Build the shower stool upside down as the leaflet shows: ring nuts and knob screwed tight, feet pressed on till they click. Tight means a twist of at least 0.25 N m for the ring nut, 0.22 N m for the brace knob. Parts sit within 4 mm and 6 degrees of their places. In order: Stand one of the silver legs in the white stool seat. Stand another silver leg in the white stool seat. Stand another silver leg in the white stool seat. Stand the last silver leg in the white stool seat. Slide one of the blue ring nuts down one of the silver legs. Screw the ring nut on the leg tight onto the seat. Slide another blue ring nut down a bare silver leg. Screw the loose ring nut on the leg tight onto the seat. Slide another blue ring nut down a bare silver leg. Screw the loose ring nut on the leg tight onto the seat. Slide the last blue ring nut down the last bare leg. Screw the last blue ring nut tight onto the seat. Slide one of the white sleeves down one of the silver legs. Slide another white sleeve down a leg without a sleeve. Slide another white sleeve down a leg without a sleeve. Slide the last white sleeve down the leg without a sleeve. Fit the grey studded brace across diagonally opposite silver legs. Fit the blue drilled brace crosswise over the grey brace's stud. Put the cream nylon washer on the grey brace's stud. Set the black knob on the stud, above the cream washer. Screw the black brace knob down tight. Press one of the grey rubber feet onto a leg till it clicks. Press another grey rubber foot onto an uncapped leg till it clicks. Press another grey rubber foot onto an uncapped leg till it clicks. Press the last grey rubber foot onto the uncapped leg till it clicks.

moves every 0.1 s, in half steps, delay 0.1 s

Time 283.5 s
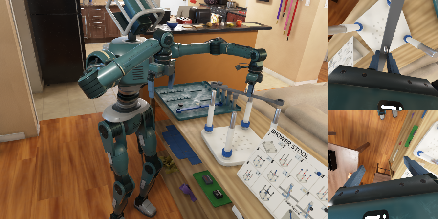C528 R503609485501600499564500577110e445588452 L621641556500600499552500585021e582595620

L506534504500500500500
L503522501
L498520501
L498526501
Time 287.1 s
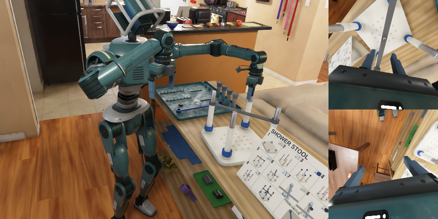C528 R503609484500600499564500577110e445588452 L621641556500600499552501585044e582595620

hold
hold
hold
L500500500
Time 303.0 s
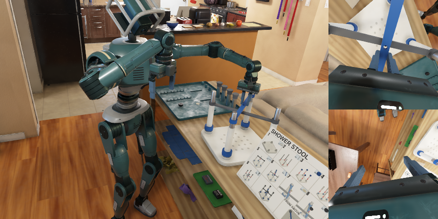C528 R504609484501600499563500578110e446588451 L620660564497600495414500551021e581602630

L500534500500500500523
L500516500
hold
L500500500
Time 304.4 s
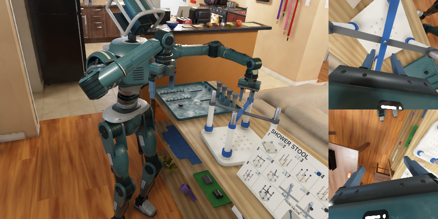C528 R504609484501600499563500578110e446588451 L620652565497600494414500551044e580600631

hold
L500500500
B499501501
B496503509
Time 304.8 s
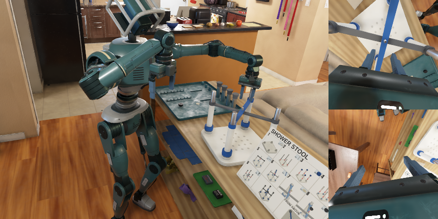C528 R504609484501600499563500578110e446588451 L620651565497600495414500551044e580600630

B491508524
B485513541
B480518555
B475521566
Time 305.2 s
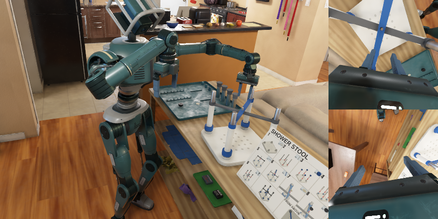C528 R510609493501600500557500582110e458588458 L620651583497600495410500544044e573600650

B473522570
B473522570
B475521566
B479518557
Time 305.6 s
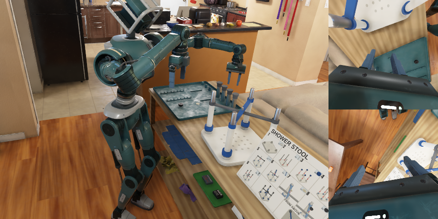C528 R521609516501600500541500591110e474588470 L614651624498600494404500527044e558600677

B484513543
B490508527
B496504513
B498505512
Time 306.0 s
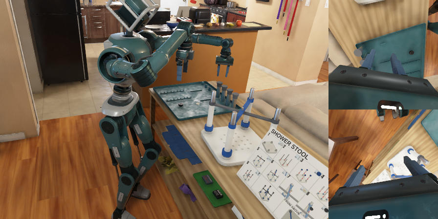C528 R527609535501600499529500596110e486588482 L604651654499600493401500514044e542600699

B495511525
B491520543
B487526558
B485530567
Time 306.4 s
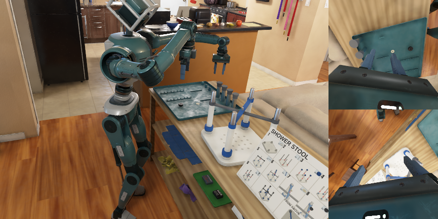C528 R532609547501600500520500598110e499588494 L598651673500600494400500505044e530600717

B483532572
B483532571
B485529565
B488523554
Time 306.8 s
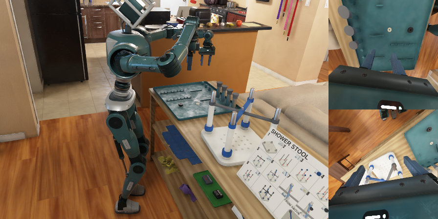C528 R538609576501600500502500600110e513588514 L581651711501600494401500487044e509600739

B491517540
B495510524
hold
hold
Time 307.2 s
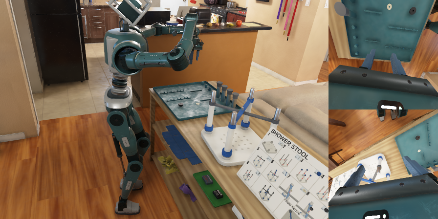C528 R539609596501600500490500599110e522588532 L564651736502600494403500475044e490600754

hold
hold
hold
hold
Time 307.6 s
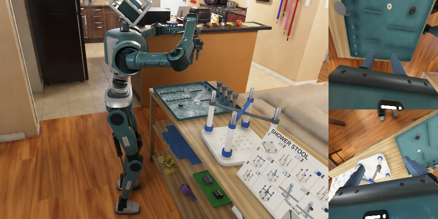C528 R539609595501600500490500599110e522588531 L565651735502600494403500475044e490600753

hold
hold
hold
L507534474500510500497
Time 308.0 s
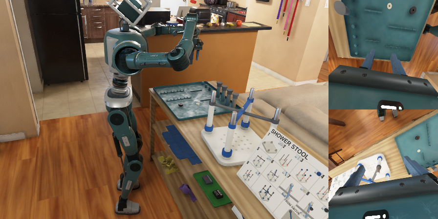C528 R539609596501600500490500599110e522588531 L565651735502600494403500475044e490600753

L514568448502522499497
L515586434503528501500
L516582435502526499500
L516582435502526499500
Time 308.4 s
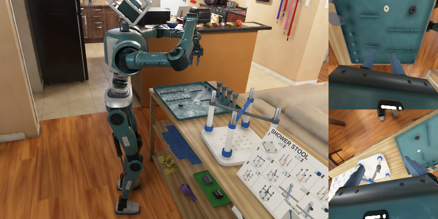C528 R539609596501600500490500599110e522588531 L567664725500600495401500490041e496606749

L515584436502526499500e536530466
L516584435502528499500e536532461
L516582435502528499500e535530459
L515582436502526499500
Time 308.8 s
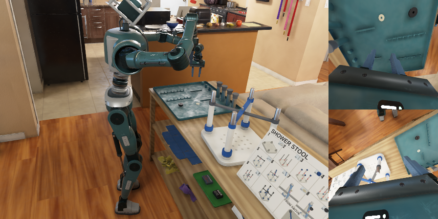C528 R539609596501600500490500599110e522588531 L571682711500600497400500509041e504613741

L517580437504526498500
L516582435502526499500
L517580437502526499500
L517582437502526499500
